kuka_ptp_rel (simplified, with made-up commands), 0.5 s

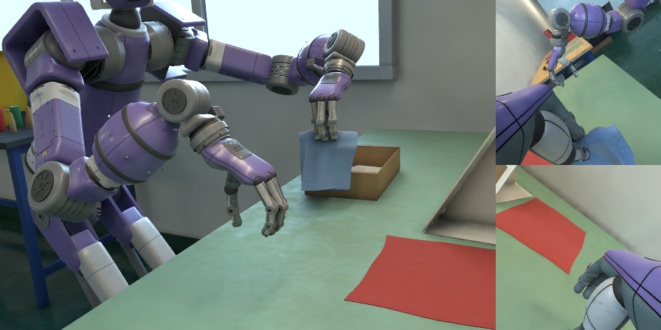R joints 56 32 -9 107 29 -91 16, 565 -271 913, 1 0 -100, 100 0 1, 53, tips 15 13 125, 21 80 125, 4 80 125, -12 81 122. L joints 87 40 -50 90 101 -75 -47, 527 88 969, 2 -18 -98, -7 98 -18, 0, tips 14 -37 125, 21 -51 126, 5 -51 125, -13 -47 122. Torso joints 412. Base. Camera 988 -957 1228, -51 82 -27, 86 51 -8

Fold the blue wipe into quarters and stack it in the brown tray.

R: GRIP(52.6)
L: PTP_REL {A1 -5.53, A2 4.57, A3 4.81, A4 -2.14, A5 6.21, A6 0.02, A7 -8.50}
